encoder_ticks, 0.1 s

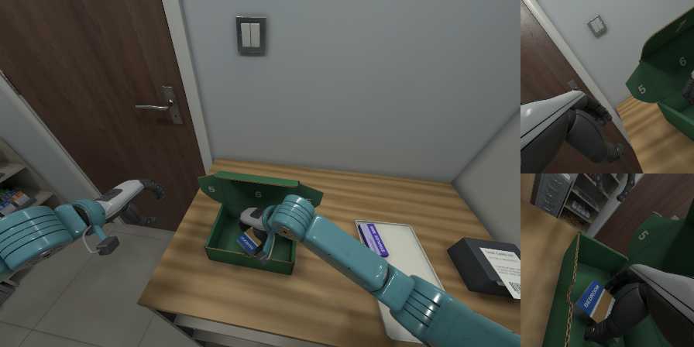R joints 40 15 -52 107 23 -76 16, 468 3 33, 4 -1 -100, 74 67 2, 74, tips 15 2 125, 21 91 125, 4 91 125. L joints 21 68 -25 133 29 -47 56, 488 248 152, 33 -24 -91, -92 13 -37, 46, tips 15 -17 124, 21 -77 126, 4 -78 125. Torso joints 269. Base. Head -2 42. Camera 167 -3 550, 74 -3 -67, -4 -100 0
2504,2223,1460,3268,2315,1183,2232,74,15,2,125,21,91,125,4,91,125,2289,2819,1762,3563,2377,1511,2683,46,15,-17,124,21,-77,126,4,-78,125,269,0,0,2048,2022,2529

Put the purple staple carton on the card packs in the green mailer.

2514,2221,1466,3281,2322,1162,2236,74,15,1,125,21,91,125,4,91,125,2289,2819,1762,3563,2377,1511,2683,46,15,-17,124,21,-78,125,5,-78,125,269,0,0,2048,2022,2528
